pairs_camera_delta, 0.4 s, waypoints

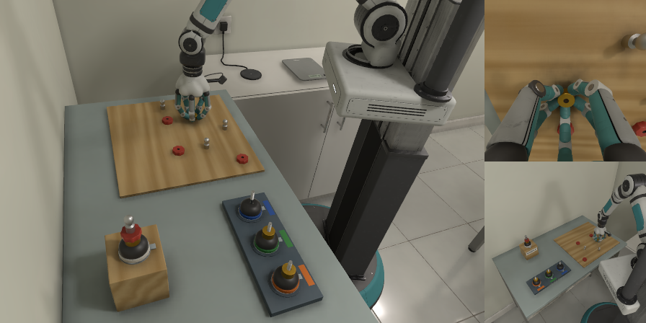R -164 -156 1173, -8 77 64, -56 49 -67, 22, tips 0 -19 146, 19 -7 146, 12 16 146, -11 15 147, -16 -5 147. Base. Camera 668, 8 -77 -64

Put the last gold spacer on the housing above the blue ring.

position x=+13 y=-11 z=-38 grip=-15 thumb thumb_x=+0 thumb_y=+11 thumb_z=-5 index index_x=-13 index_y=+5 index_z=-7 middle middle_x=-10 middle_y=-13 middle_z=-9 ring ring_x=+10 ring_y=-13 ring_z=-9 little little_x=+16 little_y=+5 little_z=-9 | base forward=+0 left=+0 turn_left=+0.0
